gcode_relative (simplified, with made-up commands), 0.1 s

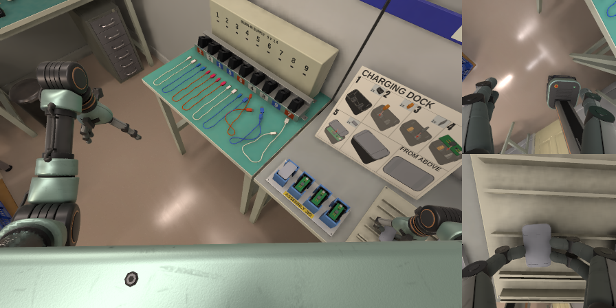R 236 -546 820, 0 -2 -100, -65 -76 2, 34, tips 0 -28 131, 12 23 131, -12 23 132. L 505 360 1050, 0 0 -100, 0 -100 0, 126, tips 0 75 145, 12 -74 147, -12 -74 147. Base. Camera 117 -1 1645, 47 -1 -88, -1 -100 0

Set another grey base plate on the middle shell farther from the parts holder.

T1 G91 G1 X0.0 Y0.0 Z0.0 A0.0 B0.0 C0.0 S32.9
T1 M100 (index) 0.0 -1.1 0.2
T1 M100 (middle) 0.0 -0.9 0.2
